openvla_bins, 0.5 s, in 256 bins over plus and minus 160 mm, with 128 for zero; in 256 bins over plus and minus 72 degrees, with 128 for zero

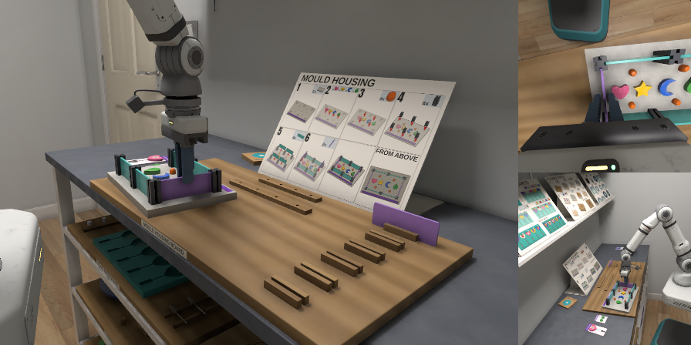R -145 6 763, -2 96 29, -57 -25 79, 14. Camera 305, 2 -96 -29

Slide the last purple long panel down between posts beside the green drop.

191 105 100 127 151 135 46
